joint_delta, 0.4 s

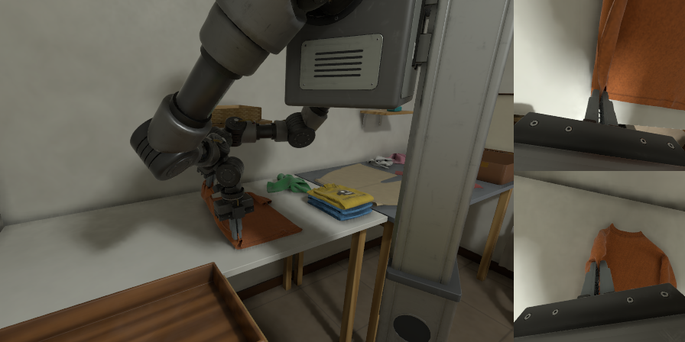R joints 35 10 -48 77 -42 -85 90, 591 -128 890, 43 -24 -87, -14 -97 19, 4. L joints 45 5 -87 79 -74 -40 124, 364 10 803, -3 -7 -100, -51 -86 7, 4. Torso joints 905. Base. Camera -78 599 1234, 51 -81 -29, -85 -53 0

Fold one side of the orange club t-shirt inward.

R465537543544444504451502 L494495503492510508490502 B500500500
